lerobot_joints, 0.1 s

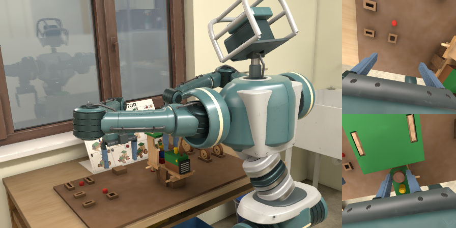R joints 100 -5 -97 94 91 -83 99, 361 114 172, 14 0 -99, 1 -100 0, 36. L joints 111 75 -113 120 94 -85 44, 377 330 164, 0 0 -100, 0 -100 0, 106. Torso joints 353. Base. Camera -710 852 640, 79 -55 -25, -58 -81 -4
{"right_j1.pos": 99.7, "right_j2.pos": -4.9, "right_j3.pos": -96.6, "right_j4.pos": 94.3, "right_j5.pos": 91.1, "right_j6.pos": -83.3, "right_j7.pos": 98.7, "right_grip.pos": 33, "left_j1.pos": 111.5, "left_j2.pos": 74.6, "left_j3.pos": -113.4, "left_j4.pos": 119.6, "left_j5.pos": 93.6, "left_j6.pos": -84.7, "left_j7.pos": 43.9, "left_grip.pos": 96, "t1.pos": 352.6, "forward.pos": 0.0, "left.pos": 0.0, "turn_left.pos": 0.0}

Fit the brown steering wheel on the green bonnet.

{"right_j1.pos": 99.6, "right_j2.pos": -4.8, "right_j3.pos": -96.6, "right_j4.pos": 94.3, "right_j5.pos": 91.2, "right_j6.pos": -83.3, "right_j7.pos": 98.6, "right_grip.pos": 38, "left_j1.pos": 111.5, "left_j2.pos": 74.6, "left_j3.pos": -113.4, "left_j4.pos": 119.6, "left_j5.pos": 93.6, "left_j6.pos": -84.7, "left_j7.pos": 43.9, "left_grip.pos": 96, "t1.pos": 352.6, "forward.pos": -0.3, "left.pos": 0.2, "turn_left.pos": 0.0}
